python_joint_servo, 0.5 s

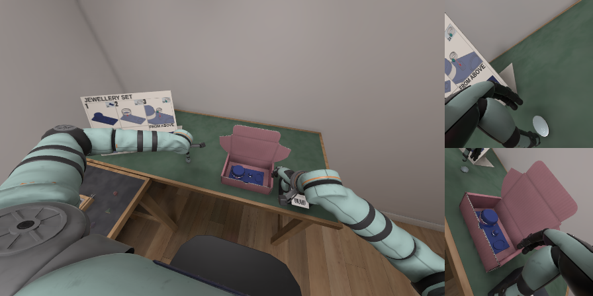R joints 32 40 -43 131 61 -105 79, 378 -99 141, 0 1 -100, 92 39 0, 71, tips 13 -3 105, 18 81 105, 3 81 105. L joints 55 64 -77 104 60 -89 133, 483 322 65, 0 0 -100, -77 -64 0, 51, tips 12 -8 105, 18 -71 106, 3 -71 105. Torso joints 349. Base. Head 16 47. Camera 87 22 627, 63 19 -75, 27 -96 -1
right.servo_j([0.554, 0.699, -0.756, 2.293, 1.059, -1.841, 1.384])
right.gripper.move(0.071)
right.move_thumb(0.013, -0.003, 0.105)
right.move_index(0.018, 0.081, 0.105)
right.move_middle(0.003, 0.081, 0.105)
left.servo_j([0.952, 1.114, -1.338, 1.815, 1.044, -1.551, 2.321])
left.gripper.move(0.051)
left.move_thumb(0.012, -0.008, 0.105)
left.move_index(0.018, -0.071, 0.106)
left.move_middle(0.003, -0.071, 0.105)
torso.move(0.349)
base.move(0.000, 0.000, 0.000)
head.move(0.275, 0.816)

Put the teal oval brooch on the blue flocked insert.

right.move_thumb(0.013, -0.002, 0.105)
left.servo_j([0.896, 1.050, -1.353, 1.722, 0.954, -1.486, 2.318])
left.move_thumb(0.012, -0.007, 0.105)
